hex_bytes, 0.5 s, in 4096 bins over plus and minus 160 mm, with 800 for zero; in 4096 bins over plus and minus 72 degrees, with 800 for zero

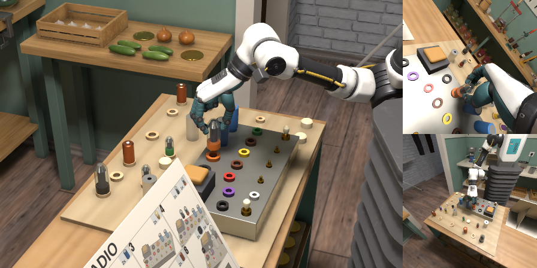R 27 733 1192, 0 100 0, -100 0 -9, 23, tips 15 26 124, 24 65 125, 7 64 125, -10 43 56, -22 42 51. Base. Camera 882, 0 53 85, 100 0 0

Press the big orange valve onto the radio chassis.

7F981B810800800800E8E800800800800800800800800800800800800800800800800800800
